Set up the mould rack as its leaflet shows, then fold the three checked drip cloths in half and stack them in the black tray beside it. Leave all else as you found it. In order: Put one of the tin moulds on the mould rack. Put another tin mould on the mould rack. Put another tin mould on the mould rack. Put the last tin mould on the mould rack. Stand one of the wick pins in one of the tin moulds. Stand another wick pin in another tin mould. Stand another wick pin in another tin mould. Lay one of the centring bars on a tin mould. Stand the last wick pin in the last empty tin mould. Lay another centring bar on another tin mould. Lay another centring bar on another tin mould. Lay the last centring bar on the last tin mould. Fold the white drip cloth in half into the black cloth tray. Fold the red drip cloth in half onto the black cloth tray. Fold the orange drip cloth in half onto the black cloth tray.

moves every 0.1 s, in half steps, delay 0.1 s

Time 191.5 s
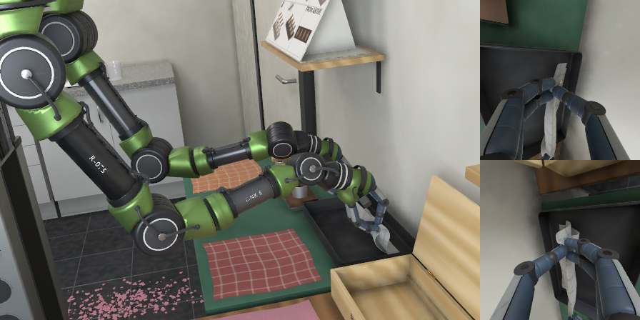C521 R568646511548587509414549486000t500502642i512515646m488517645e446614470 L558647562548587508586451517000t500497642i512485645m488483645e429614560

R517484502498500501500 L498502501
R518486503
R521492504 L498502501501500502500
R519498505
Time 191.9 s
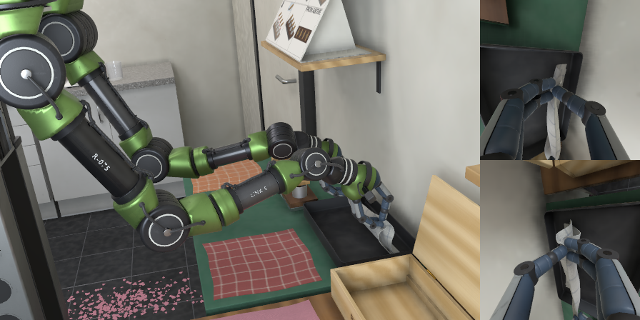C521 R571644511547588508414548485000t500502642i512515646m488517645e450612471 L558647562548587508586451517000t500497642i512485645m488483645e430614560

R515506503 L499502498
R511510501
R504516499 L497502500
R500518500
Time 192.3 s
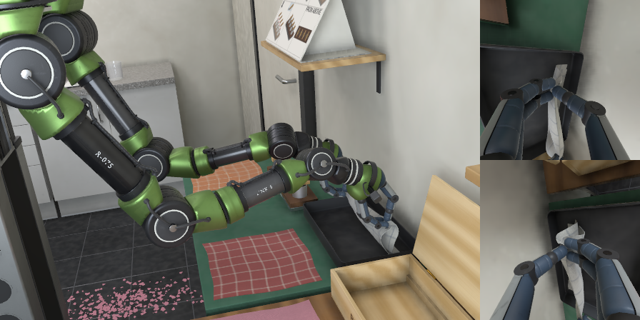C521 R573646512547588508414548485000t500502642i512515646m488517645e452611472 L558648562547588508586452516000t500497642i512485645m488483645e430614560

R497516500
R497514500 L497500500
hold
hold
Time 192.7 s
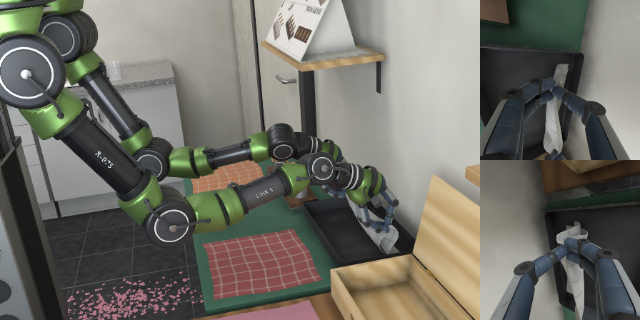C521 R573648512547588508414548485000t500502642i512515646m488517645e451611472 L558648562547588508586452516000t500497642i512485645m488483645e430614560

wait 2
R499494498
R500490500
R500484500500500497500
R503478500
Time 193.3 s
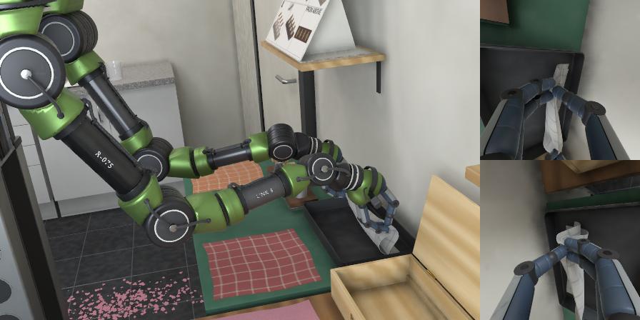C521 R573648512547588508414548485000t500502642i512515646m488517645e452611472 L558648562547588508586452516000t500497642i512485645m488483645e430614560

R503474500
R503472500500500497500
R503472500
R503474500502500499500
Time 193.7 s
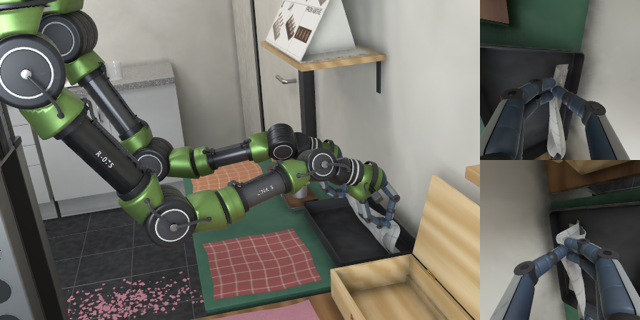C521 R574644512549587508414549485000t500502642i512515646m488517645e452611472 L558648562547588508586452516000t500497642i512485645m488483645e430614560

R503476500502500499500
R503480500
hold
hold
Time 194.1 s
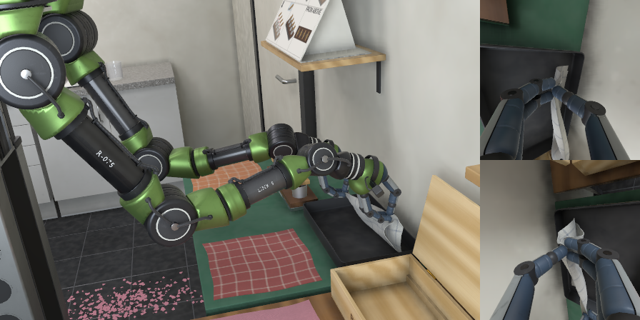C521 R575641512549587509415550486000t500502642i512515646m488517645e453610472 L558648562547588508586452516000t500497642i512485645m488483645e430614560

hold
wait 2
R496504498
R496510498 L498500501
R493518498
